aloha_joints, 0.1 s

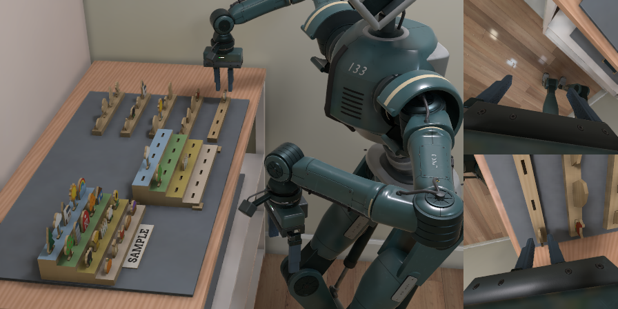R joints 72 110 -90 107 91 -73 -68, 252 -563 73, 0 0 -100, 90 -43 0, 26. L joints 79 69 -79 124 -93 93 -126, 369 282 130, 0 0 -100, 0 -100 0, 110. Torso joints 370. Base. Camera 799 1442 1129, -23 -82 -53, -96 29 -2
[1.385, 1.212, -1.385, 2.158, -1.618, 1.617, -2.202, 1.00, 1.265, 1.915, -1.573, 1.862, 1.590, -1.266, -1.184, 0.24, 0.370, 0.000, 0.000, 0.000]

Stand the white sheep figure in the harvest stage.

[1.385, 1.213, -1.384, 2.159, -1.618, 1.616, -2.202, 1.00, 1.241, 1.893, -1.620, 1.849, 1.576, -1.198, -1.175, 0.14, 0.370, 0.000, 0.000, 0.000]
